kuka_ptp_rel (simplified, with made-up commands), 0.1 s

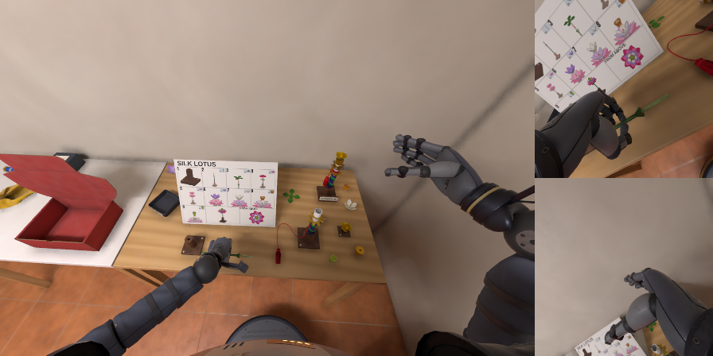R joints -7 23 39 145 65 -68 71, 438 -280 540, 54 82 -21, 83 -55 -1, 96, tips 15 -12 123, 21 106 124, 4 106 125, -13 107 122, -28 104 102. L joints 0 30 -47 99 -10 -52 56, 408 144 42, 0 0 -100, -100 8 0, 0, tips 18 -36 106, 19 -54 107, 7 -45 65, -10 -42 58, -22 -41 52. Torso joints 917. Base. Head -1 49. Camera 141 -2 825, 64 -1 -77, -2 -100 0

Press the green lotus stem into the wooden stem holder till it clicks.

L: PTP_REL {A1 -2.55, A2 1.95, A3 1.77, A4 2.56, A5 -0.88, A6 1.91, A7 2.08}
